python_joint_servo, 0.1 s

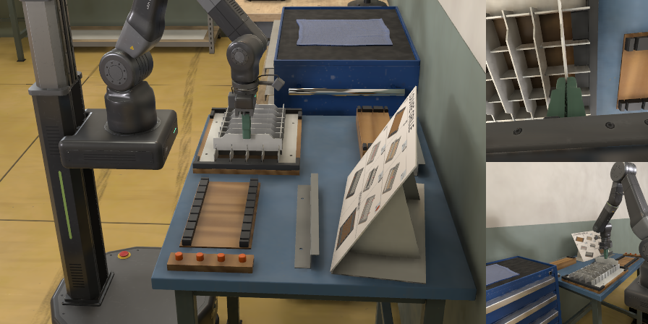R joints 16 31 106 0 43 -16, 416 -169 96, 0 0 -100, 0 -100 0, 1. Torso joints 464. Base. Camera 584 -1818 853, -10 89 -45, 100 9 -3
arm.servo_j([0.277, 0.544, 1.850, 0.002, 0.748, -0.278])
arm.gripper.move(0.001)
torso.move(0.464)
base.move(0.000, 0.000, 0.000)

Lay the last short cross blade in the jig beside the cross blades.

arm.servo_j([0.278, 0.580, 1.861, 0.002, 0.701, -0.280])
arm.gripper.move(0.000)
